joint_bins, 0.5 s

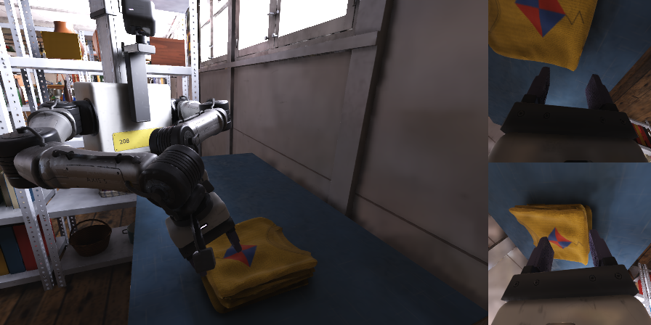R joints 86 25 -81 51 98 -77 -134, 726 -197 144, 15 36 -92, -36 -85 -39, 62. L joints 94 -14 -97 50 87 -91 41, 589 -138 145, 15 17 -97, -38 -90 -21, 62. Torso joints 330. Base. Camera 987 -446 437, -60 73 -31, 76 64 3

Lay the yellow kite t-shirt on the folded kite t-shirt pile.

144 125 123 129 137 120 136 199 147 145 129 154 143 118 134 203 125 128 128 128
